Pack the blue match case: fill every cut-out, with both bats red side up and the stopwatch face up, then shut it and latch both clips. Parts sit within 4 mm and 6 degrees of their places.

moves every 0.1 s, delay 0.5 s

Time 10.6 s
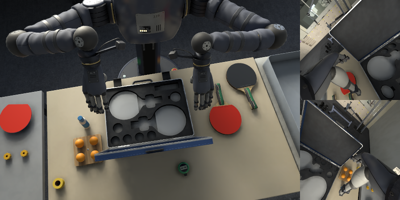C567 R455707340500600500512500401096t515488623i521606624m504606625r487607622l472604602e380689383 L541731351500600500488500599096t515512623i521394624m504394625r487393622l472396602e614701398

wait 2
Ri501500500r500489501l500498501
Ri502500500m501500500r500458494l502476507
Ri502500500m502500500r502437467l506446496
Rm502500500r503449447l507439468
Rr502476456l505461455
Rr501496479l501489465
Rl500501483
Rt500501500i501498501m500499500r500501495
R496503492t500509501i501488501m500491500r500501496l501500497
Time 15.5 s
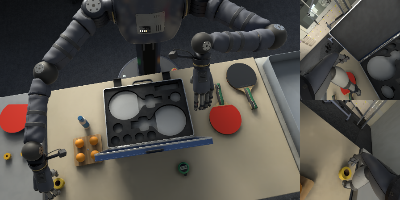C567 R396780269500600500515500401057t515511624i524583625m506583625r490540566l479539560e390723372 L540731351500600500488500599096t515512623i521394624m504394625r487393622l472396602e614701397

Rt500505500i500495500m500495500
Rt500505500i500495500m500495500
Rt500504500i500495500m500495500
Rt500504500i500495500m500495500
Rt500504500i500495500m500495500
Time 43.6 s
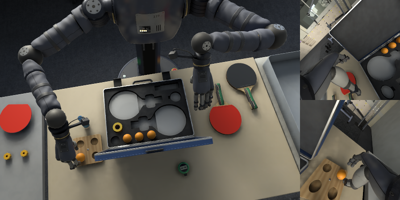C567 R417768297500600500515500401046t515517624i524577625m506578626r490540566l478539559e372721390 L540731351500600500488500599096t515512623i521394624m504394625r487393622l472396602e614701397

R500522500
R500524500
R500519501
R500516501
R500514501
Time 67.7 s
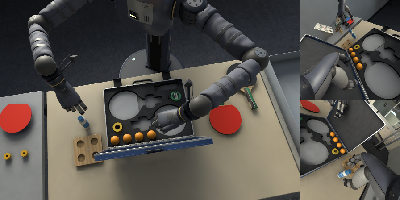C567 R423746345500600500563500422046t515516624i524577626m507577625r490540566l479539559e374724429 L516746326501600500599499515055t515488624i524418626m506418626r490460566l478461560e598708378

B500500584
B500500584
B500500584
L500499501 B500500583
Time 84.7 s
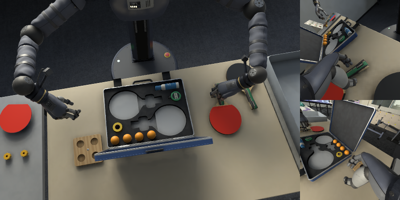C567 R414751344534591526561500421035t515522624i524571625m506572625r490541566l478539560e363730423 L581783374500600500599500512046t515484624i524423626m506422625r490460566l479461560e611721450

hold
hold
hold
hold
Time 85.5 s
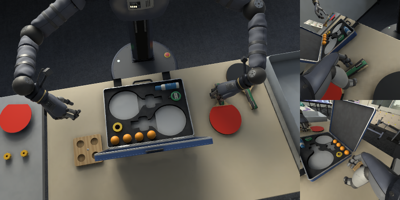C567 R414751344534591526561500421035t515522624i524571625m506572625r490541566l478539560e363730423 L581784374500600499599500512046t515484624i524423626m506422625r490460566l479461560e611722450

Lt500495500i500506500m500505500
Lt500496500i500506500m500505500
Lt500496500i500506500m500505500
Lt500496500i500506500m500505500
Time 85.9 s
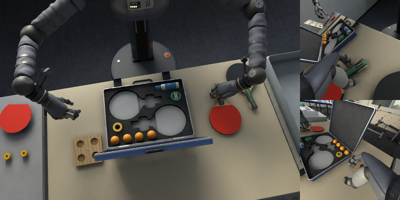C567 R414751344534591526561500421035t515522624i524571625m506572625r490541566l478539560e363730423 L581784374500600499599500512046t515483624i524423626m506423625r490460566l479461560e611722450

Lt500496500i500507500m500505500
Lt500501500i500502500m500505500
Lm500505500
Lt500496499i499504499m500501499
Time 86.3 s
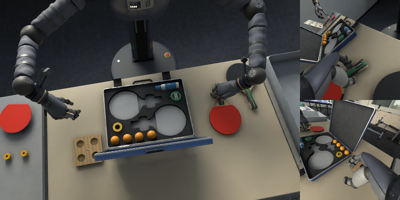C567 R414751344534591526561500421035t515522624i524571625m506572625r490541566l478539560e363730423 L581784374500600499599500512032t515478624i524431626m506430625r490460566l479461560e611722450

Lt501482496i499510497m500505497r500500498l500499498
Lt503471491i498515495m499510495r500500497l500500497
L499496499503500500500t504466488i497518494m499514494
L498483496510499501500r500500497l501500497
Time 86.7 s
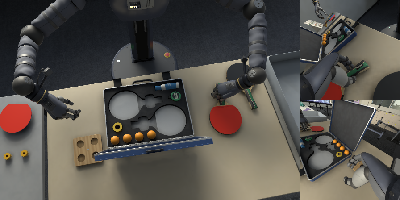C567 R414751344534591526561500421035t515522624i524571625m506572625r490541566l478539560e363730423 L581784374500600499599500512027t515477625i524435626m506435626r490460566l479461560e611722450

L492470493517495503500t504469489r500500497
L478462491522487505500r500500497l501499498
L466459488525479507500r500500497l500500498
L462459483525473508500
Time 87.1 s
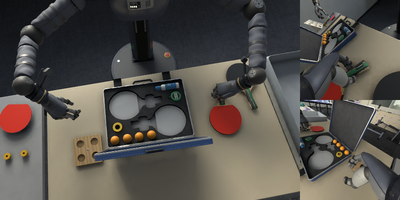C567 R414751344534591526561500421035t515522624i524571625m506572625r490541566l478539560e363730423 L581784374500600500599500512024t515475624i524436626m506436625r490460564l479461557e611722450

L464462477523470510500r500500497l500500498e487491482
L469466471521469513500e488492485
L476469467519468516500
L484473465517468517500i498518493r499499499l500499499
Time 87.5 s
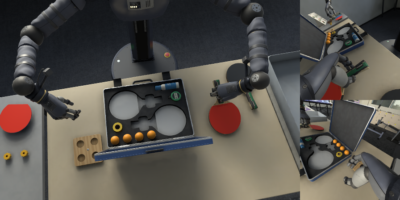C567 R414751344534591526561500421035t515522624i524571625m506572625r490541566l478539560e363730423 L574771372492596526597501525023t515475624i523436626m506436625r490460561l479460555e607719442

L493476465515467519500
L501480467512467521500e504516508
L510483471509467521500r500499499l500499499e509524515
L521487476507467522500e514526526
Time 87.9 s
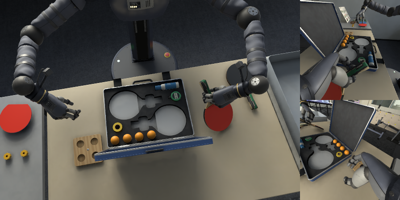C567 R414751344534591526561500421035t515522624i524571625m506572625r490541566l478539560e363730423 L559755362461580546576501565023t515475624i523436626m506436625r491460558l479460553e601716433

L531486483503467522500e518527533
L540481495499470520500m499513495r500498499e520526541
L544476509495477517500e518523544
L547481524491487510500e514521541
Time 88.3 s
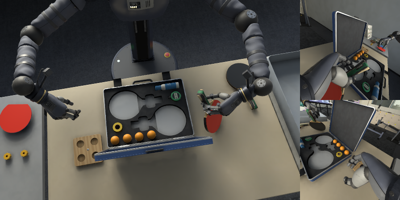C567 R414751344534590526561500421035t515522624i524571625m506572625r490541566l478539560e363730423 L555744347422554531537501593023t515475624i525437626m506436625r490459557l479459552e599719432

L543490534489495502500e511517538
L529498539492498494500e513506540
L507502535498499488500e516490538
L474507520507499483500
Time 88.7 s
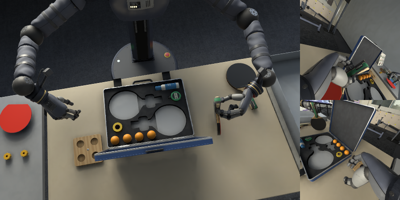C567 R414751344534590526561500421035t515522624i524571625m506572625r490541566l478539560e363730423 L568736340403525493493502600023t514475624i525437626m506436625r490458556l478459551e606730444

L449510504512499483500
L439507494512500487500
L439502491509500493500
L441494489504500499500
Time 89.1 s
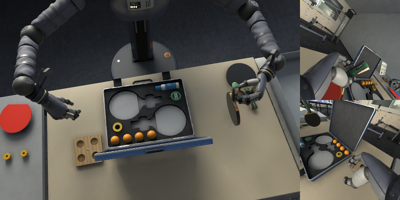C567 R414751344534590526561500421035t515522624i524571625m506572625r490541566l478539560e363730423 L583733353405524481484514598023t514475624i525437626m506436625r490457556l478459551e612736462

L443487487501500504500e490498471
L446481484500500506500
L447478482499500507500
L449476481499500507500
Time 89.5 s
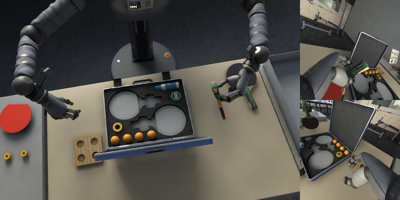C567 R414751344534590526561500421035t515522624i524571625m506572625r490541566l478539560e363730423 L563737355412546486485502599023t514475624i525437626m506436625r490457556l478459551e616729466

L456480482499500506500t505468488m500513494
L470493487499499505500
L483505493
L493506497
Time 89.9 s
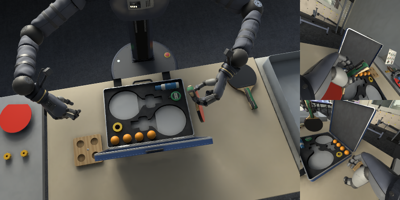C567 R414751344534591526561500421035t515522624i524571625m506572625r490541566l478539560e363730423 L539731349410541487486500599023t514475624i525437626m506436625r490457556l478459551e611728454

hold
hold
hold
hold
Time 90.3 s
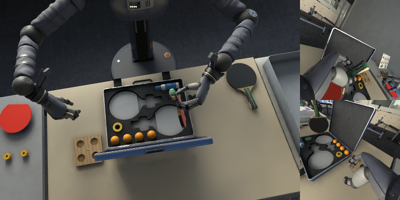C567 R414751344534590526561500421035t515522624i524571625m506572625r490541566l478539560e363730423 L522725343407534486485500599023t514475624i525437626m506436625r490457556l478459551e604728441

hold
hold
Lt506468488i496518493
hold
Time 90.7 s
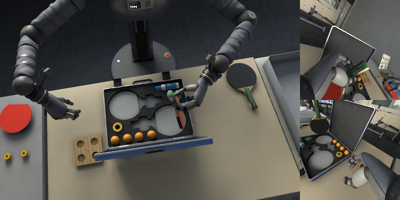C567 R414751344534591526561500421035t515522624i524571625m506572625r490541566l478539560e363730423 L521726342407533486485500599023t514475624i525437626m506436625r490457556l478459551e603729440

hold
hold
hold
hold
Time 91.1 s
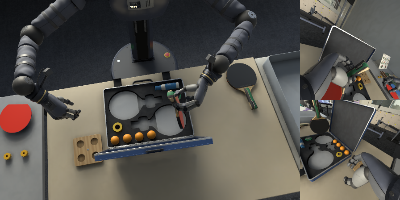C567 R414751344534591526561500421035t515522624i524571625m506572625r490541566l478539560e363730423 L521726342407533486485500599023t514475624i525437626m506436625r490457556l478459551e603729440

L497509499503500496500
L492520498506500492500e496494492
L483524497506501487500e492489485
L476523496505501484500e487489480
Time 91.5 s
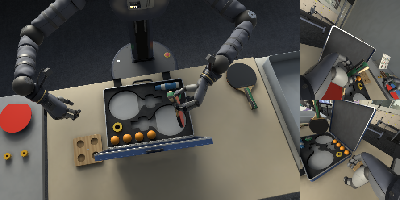C567 R414751344534591526561500421035t515522624i524571625m506572625r490541566l478539560e363730423 L521726342407533486485500599023t515475624i523437626m506436625r490457556l478459551e603729440

L470521495505500481500
L467520495504499478500
L465521495503499476500
L465525495503500474500
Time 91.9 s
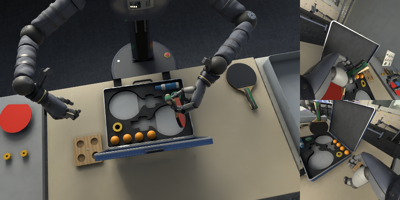C567 R414751344534591526561500421035t515522624i524571625m506572625r490541566l478539560e363730423 L519732342410541488485496599023t515475624i523437626m506436625r490457556l478459551e602728438

L467528495503500474500
L469531496502499474500
L474533497500499475500e459490476
L480533498499499476500
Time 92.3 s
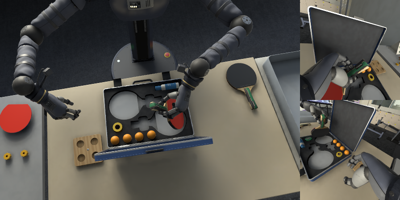C567 R414751344534591526561500421035t515522624i524571625m506572625r490541566l478539560e363730423 L506743340426566492484494598023t516475624i523437626m506436625r490457556l478459551e594723428

L487531499498499477500
L492529500498500480500t503468488
L497526500499500483500
L500522501500499486500
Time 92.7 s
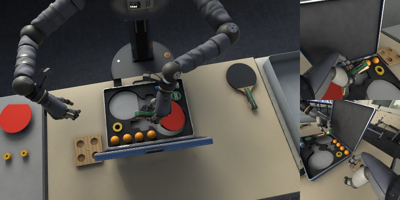C567 R414751344534591526561500421035t515522624i524571625m506572625r490541566l478539560e363730423 L493756338456589494481497598023t516475624i523436626m506437625r490457556l478459551e578719415

L501517503502496490500
L502513503503494494500
L502513501507497495500
L501514499510501495500
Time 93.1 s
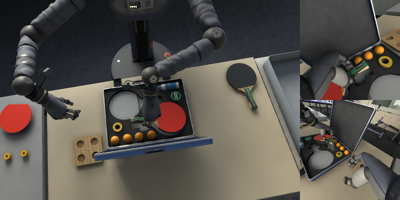C567 R414751344534591526561500421035t515522624i524571625m506572625r490541566l478539560e363730423 L489770337486599492481506598023t516475624i523436626m506436625r490457556l478459551e562718408

L502509499508501497500
hold
hold
L503500501
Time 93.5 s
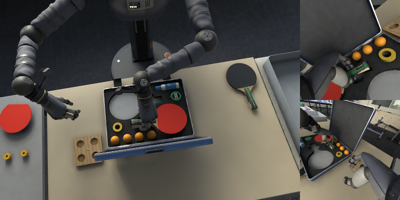C567 R413751344534590526561500421035t515522624i524571625m506572625r490541566l478539560e363730423 L489777337500600494478505597023t515474624i524436626m507435625r490457556l478459551e554719406

hold
L501499501500500500500
hold
hold
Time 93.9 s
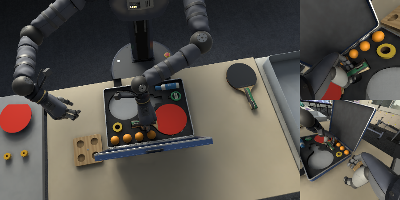C567 R414751344534590526561500421035t515522624i524571625m506572625r490541566l478539560e363730423 L489780337504600503479498598023t515474624i524436626m507435625r490457556l478459551e549720405

hold
L500499501500500500500
hold
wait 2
L500499501500500500500
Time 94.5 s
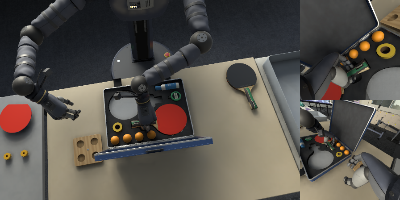C567 R414751344534590526561500421035t515522624i524571625m506572625r490541566l478539560e363730423 L489780337504600503479498598023t515474624i524436626m507435625r490457556l478459551e549720405

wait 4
L501500501t502483496i499511497m499508497
L503500501501499501500t500498500i500501500m500501500
Lt500501500i500499500m500499500
L503500501t500502500i499497500m500497500
Lt500503499i499497499m500497499
Li500497500m500497500
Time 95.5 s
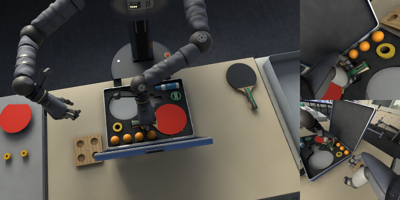C567 R414751344534590526561500421035t515522624i524571625m506572625r490541566l478539560e363730423 L489780337505600502480499598023t515474624i523436626m506435625r490457556l478459551e549720405

Li500498500m500497500
Lt500501500m500497501
L501499500m500497501
Lm500497501
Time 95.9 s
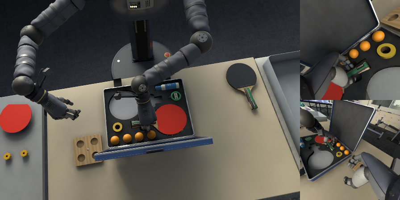C567 R414751344534590526561500421035t515522624i524571625m506572625r490541566l478539560e363730423 L489780337504600503479498598028t515476624i523433626m507433625r490457556l478459551e549720405

L501493500
L502482500
L508472502500497500500t500499500i500499500r500501501l500501501
L521470507500492500500t500498501m500501500r500501502l501502503
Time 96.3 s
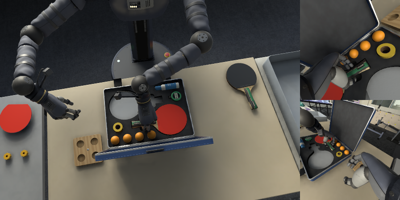C567 R414751344534590526561500421035t515522624i524571625m506572625r490541566l478539560e363730423 L489780337504600503479498598032t515479624i523431626m507432625r490457556l478459551e549720405

L537474511500487500500r500502506l500502505e529485505
L552483514500482500500t500498500r500501504e539488510
L561489516499479500500i501501500m500501500r500503504l500500502e541492512
L564493517500478500500r500502503l501500502e541497515
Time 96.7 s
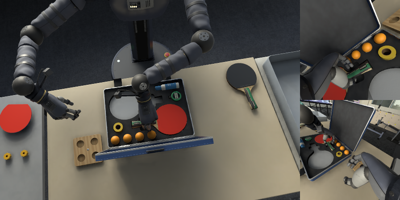C567 R414751344534590526561500421035t515522624i524571625m506572625r490541566l478539560e363730423 L490775337504600503478498598034t514479624i523431626m507429626r490457556l478459551e550718405

L564494517500477500500t500499500r500501503e539498517
L564494516500477500500e536497518
L564496515500477500500r500499502l500500502e536499521
L564497513500478500500e532499521
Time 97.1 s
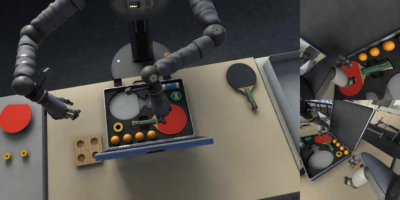C567 R414751344534590526561500421035t515522624i524571625m506572625r490541566l478539560e363730423 L508765342503600503458499591032t515477624i523430626m507430626r490459561l478461556e561713407

L565499512500478499500l500500502e530499522
L565500512500478499500r500500501e527501522
L565502511499477500500e525501522
L565503509499477500500
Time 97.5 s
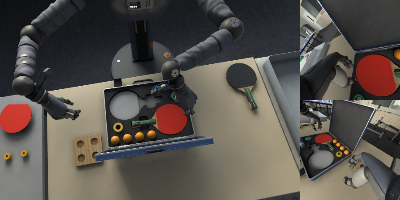C567 R414751344534590526561500421035t515522624i524571625m506572625r490541566l478539560e363730423 L535763349502600503430499572030t515476624i524431626m507431626r490461564l479461557e579711415

L565503509500478500500
L564503508500478500500
L564503509499478499500e513499515
L565503509499478499500e510499512
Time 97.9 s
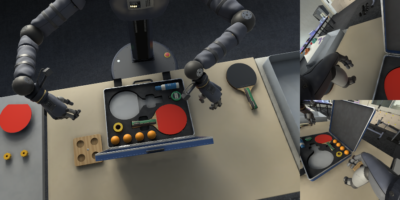C567 R414751344534590526561500421035t515522624i524571625m506572625r490541566l478539560e363730423 L563762354501600502411500545030t515476624i524431626m507431626r490460566l479461559e592711424

L562504508499479500500e507499508
L556507507500481500500
L543510506500485499500
L524517504500492499500
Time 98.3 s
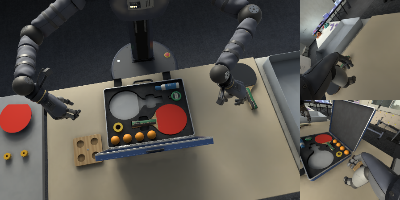C567 R414751344534591526561500421035t515522624i524571625m506572625r490541566l478539560e363730423 L591764358499600502401499513030t515476624i524431626m507431626r490460566l479461559e600712432

L510517501499497499500
L502510500
hold
L499499500500500500500
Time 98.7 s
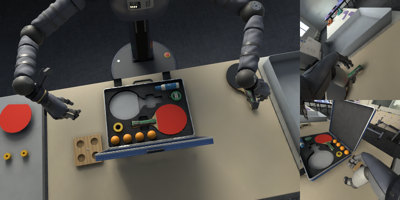C567 R414751344534591526561500421035t515522624i524571625m506572625r490541566l478539560e363731423 L616766361499600501401499483030t515476624i524431626m507431626r490460566l479461559e604712436

L500499500
hold
hold
hold
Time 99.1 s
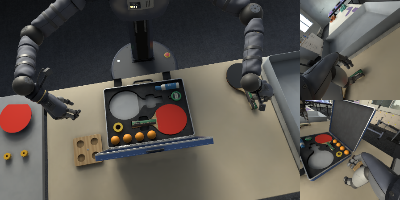C567 R414751344534591526561500421035t515522624i524571625m506572625r490541566l478539560e363731423 L620771362500600500402500479030t515476624i524431626m507431626r490460566l479461559e604715436

L500512501t500507500i500493499m500493499
L500523501t500508500i500492499m500492499
L500524500500499500500m500493500
L500519500
L499516500
L500513501
